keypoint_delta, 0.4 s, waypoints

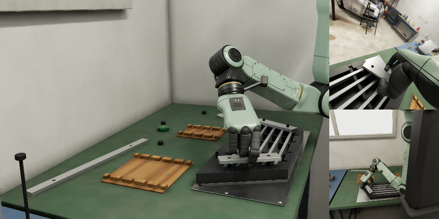R 189 361 867, 4 100 -1, 4 -1 -100, 14, tips 23 33 129, 23 78 131, 8 54 76, -13 52 67. Base. Camera 417, -1 25 97, 100 4 0

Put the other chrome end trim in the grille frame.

R500508500501500486499500514t499505498i501492496m500500500r500500500 B500500500
